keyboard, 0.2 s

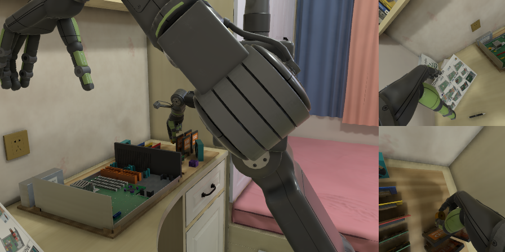R -83 450 1504, 5 98 -17, -31 17 93, 8, tips 15 30 124, 17 63 125, 6 44 66, -9 41 58, -21 40 53. L -207 57 501, 0 100 2, 96 0 -27, 96, tips 15 12 123, 21 -106 124, 4 -106 125, -13 -107 122, -28 -104 102. Base. Camera 531, 0 25 97, 100 1 0

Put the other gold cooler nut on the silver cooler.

R> a15 r22 s26 q4 x8 thumb 1 1 -1 middle 0 0 -1 ring -1 1 0 little 0 0 -1
